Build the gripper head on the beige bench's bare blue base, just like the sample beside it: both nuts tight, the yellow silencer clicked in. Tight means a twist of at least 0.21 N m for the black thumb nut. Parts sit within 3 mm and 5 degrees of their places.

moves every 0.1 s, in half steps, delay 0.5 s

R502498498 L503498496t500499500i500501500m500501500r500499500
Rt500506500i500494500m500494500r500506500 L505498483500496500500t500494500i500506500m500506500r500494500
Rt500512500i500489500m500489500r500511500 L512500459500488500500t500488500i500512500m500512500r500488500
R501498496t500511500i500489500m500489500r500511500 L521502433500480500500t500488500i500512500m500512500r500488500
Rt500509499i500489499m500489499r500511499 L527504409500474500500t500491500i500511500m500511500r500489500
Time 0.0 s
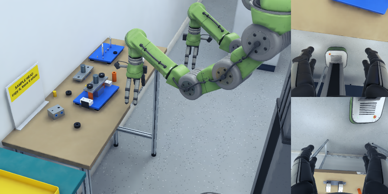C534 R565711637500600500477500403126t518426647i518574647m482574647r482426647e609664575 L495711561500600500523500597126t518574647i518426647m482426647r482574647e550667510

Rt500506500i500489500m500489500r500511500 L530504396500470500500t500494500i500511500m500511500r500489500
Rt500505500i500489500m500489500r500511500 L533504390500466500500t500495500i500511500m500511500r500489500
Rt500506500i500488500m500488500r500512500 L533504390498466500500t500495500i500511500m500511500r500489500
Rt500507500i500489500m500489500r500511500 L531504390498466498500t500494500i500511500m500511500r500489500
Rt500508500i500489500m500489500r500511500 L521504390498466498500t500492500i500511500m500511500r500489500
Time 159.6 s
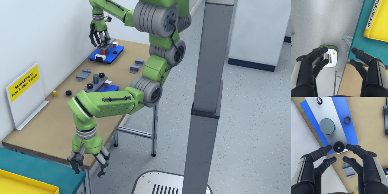C534 R444713679500600500576500435036t518473646i518525647m482518645r482482645e506657633 L460712449500600500402500518060t518538647i518462647m482462647r482538647e505673506

hold
R502498500
hold
R502492500
R502474498
R502454498t500497500i500504500m500503500r500497500
R500446490500502500500t500496500i500505500m500505500r500495500
R496450479500504500500
R488472457500510500500
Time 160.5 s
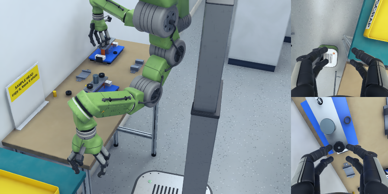C534 R444713679500600500576500435034t518475647i518525646m482525646r482475646e506657633 L460712449500600500402500518060t518538647i518462647m482462647r482538647e505673506

R479496437500516500500
R471516417500520500500
R466522408500522500500
R463524402498524500500
R464524400498524500500
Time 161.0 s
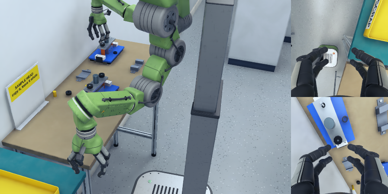C534 R443702676500600500575500433042t518471647i518529646m482529646r482471646e506653632 L460712449500600500402500518060t518538647i518462647m482462647r482538647e505673506

R464524400498524502500
R463524402498524502500
R463524402500524502500
R463524402500524500500
R461524401498524500500
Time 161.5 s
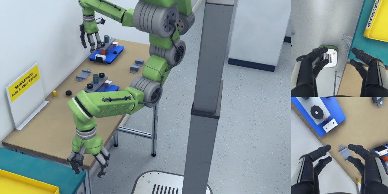C534 R435706654501600501561500420043t518471647i518530646m482530646r482470646e506653625 L460712449500600500402500518060t518538647i518462647m482462647r482538647e505673506

R461524403498524502500
R461524403498524502500
R463524404500522502500
R463522404500522502500
R465522406500522502500
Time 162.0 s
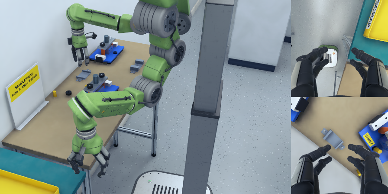C534 R425713628501600501542501409043t518471647i518530646m482530646r482470646e501653617 L460712449500600500402500518060t518538647i518462647m482462647r482538647e505673506

R468518419498520502500
R475518436498516502500
R487522463498510502500
R495526483
R500516498500502502500
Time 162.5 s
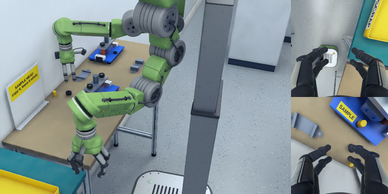C534 R414720602501600501522501402043t518471647i518530646m482530646r482470646e492652609 L460712449500600500402500518060t518538647i518462647m482462647r482538647e505673506

hold
hold
R504500501
R502500500
hold
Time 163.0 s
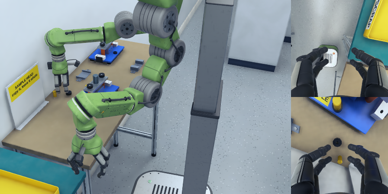C534 R409726590501600500512500401043t518471647i518530646m482530646r482470646e484651603 L459712449500600500402500518060t518538647i518462647m482462647r482538647e505673506

hold
hold
hold
hold
R504498503
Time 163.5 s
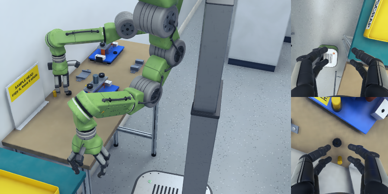C534 R409726590500600500512500401043t518471647i518530646m482530646r482470646e484651602 L460712449500600500402500518060t518538647i518462647m482462647r482538647e505673506

hold
R504498503
hold
hold
R504514509e499496504
R508530514
R506538511
R503534505
R502520502500500502500
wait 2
